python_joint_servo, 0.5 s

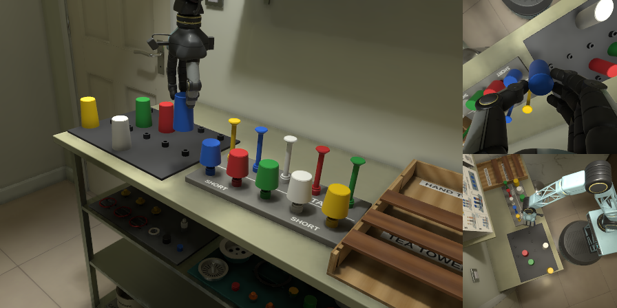R joints 25 27 9 112 -2 40 -80, 634 -172 218, 2 4 -100, 43 90 5, 41, tips 0 -32 176, 30 28 177, 0 32 179, -30 27 177. Torso joints 609. Camera -3 -940 540, 66 61 -44, 70 -71 6
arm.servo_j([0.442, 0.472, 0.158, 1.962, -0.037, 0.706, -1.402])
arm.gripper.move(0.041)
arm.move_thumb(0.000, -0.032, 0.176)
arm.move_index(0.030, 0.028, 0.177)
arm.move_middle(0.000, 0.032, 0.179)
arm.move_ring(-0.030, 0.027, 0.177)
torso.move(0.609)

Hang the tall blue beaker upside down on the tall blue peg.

arm.servo_j([0.520, 0.566, 0.147, 1.678, -0.038, 0.902, -1.491])
arm.gripper.move(0.026)
arm.move_thumb(0.000, -0.026, 0.174)
arm.move_index(0.030, 0.027, 0.177)
arm.move_middle(0.000, 0.023, 0.177)
